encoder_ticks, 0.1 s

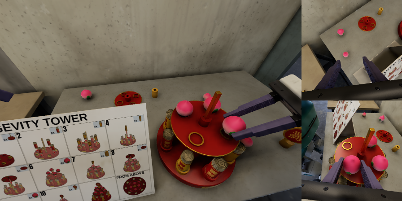R joints 48 89 -38 121 -50 72 -56, 351 -231 202, 6 69 -72, 100 -9 0, 53. L joints 95 92 -58 118 -76 96 10, 390 397 290, 43 -15 -89, -34 -94 0, 71. Torso joints 318. Base. Head 0 44. Camera 152 0 490, 72 0 -69, 0 -100 0
2593,3061,1611,3425,1482,2868,1410,53,3129,3092,1392,3389,1181,3137,2162,71,318,0,0,2048,2047,2548

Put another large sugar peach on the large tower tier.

2580,3061,1601,3425,1475,2854,1398,43,3129,3092,1392,3389,1182,3137,2162,71,318,0,0,2048,2047,2548
